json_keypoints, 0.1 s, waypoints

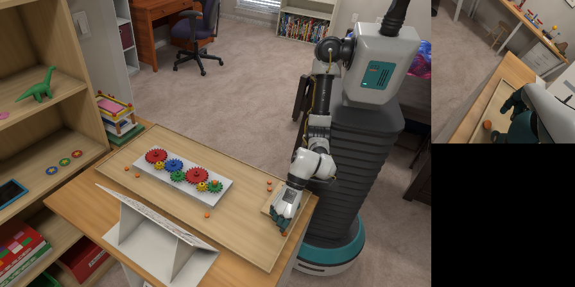R 568 -229 66, 0 0 -100, 96 -29 0, 19, tips 15 23 125, 15 71 126, 6 43 74, -10 40 66, -21 39 60. Base. Camera 1167 -302 886, -73 -20 -65, -27 96 1
{"arm": {"points": [568.1, -228.6, 185.9, 549.3, -223.4, 65.9, 586.3, -234.7, 65.9], "thumb": [15.1, 23.2, 124.6], "index": [15.3, 70.6, 125.7], "middle": [6.2, 43.2, 73.7], "ring": [-9.9, 40.2, 65.8], "little": [-21.3, 39.0, 59.7]}, "base": [0.0, 0.0, 0.000]}

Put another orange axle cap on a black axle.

{"arm": {"points": [569.6, -224.5, 170.9, 550.8, -219.3, 50.9, 588.3, -230.4, 50.9], "thumb": [15.1, 22.5, 124.5], "index": [14.8, 70.6, 125.7], "middle": [6.1, 43.3, 73.9], "ring": [-10.1, 40.0, 65.7], "little": [-21.4, 38.6, 58.3]}, "base": [0.1, 0.8, 0.000]}
